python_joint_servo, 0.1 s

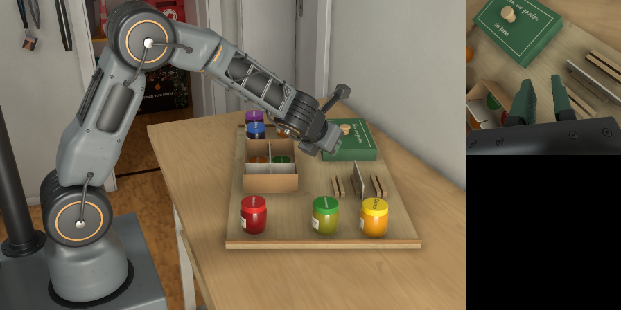R joints -2 22 108 74 23 93, 610 87 104, 63 39 -67, 45 -89 -9, 24. Torso joints 398. Camera 77 -798 613, 29 84 -46, 94 -35 -4
arm.servo_j([-0.031, 0.383, 1.883, 1.296, 0.397, 1.619])
arm.gripper.move(0.024)
torso.move(0.398)

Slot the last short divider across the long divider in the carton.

arm.servo_j([0.025, 0.456, 1.767, 1.180, 0.566, 1.583])
